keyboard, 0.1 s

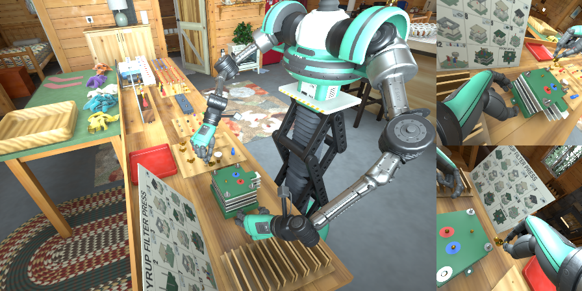R -75 559 691, -1 100 -6, -58 -5 -81, 0, tips 16 39 124, 18 52 125, 6 45 63, -10 43 55, -22 42 51. L 75 632 499, -2 56 83, 97 -17 14, 45, tips 15 -17 124, 24 -77 125, 7 -77 125, -10 -40 66, -21 -40 59. Base. Camera 719, -3 58 81, 100 5 0

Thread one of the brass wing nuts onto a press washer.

R> d8 s18 q6
